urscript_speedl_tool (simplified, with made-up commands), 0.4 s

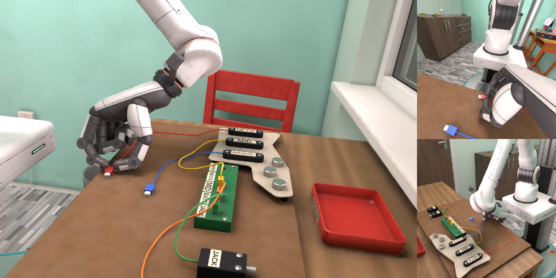R -171 328 576, -9 89 -45, -99 -1 17, 0, tips 25 50 155, 27 79 157, 9 64 89, -15 61 80, -31 59 72. Base. Camera 1106, 2 40 92, 100 -6 0

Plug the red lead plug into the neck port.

speedl(in_tool([0.009, -0.005, -0.024, -0.04, -0.12, 0.07]), a=5)
rq_move(254)
set_thumb([0.000, -0.003, 0.001])
set_index([-0.002, 0.002, 0.002])
set_middle([0.000, 0.000, 0.000])
set_ring([0.000, 0.000, 0.000])
set_little([0.000, 0.000, 0.000])
set_base([0.000, 0.000, 0.000])
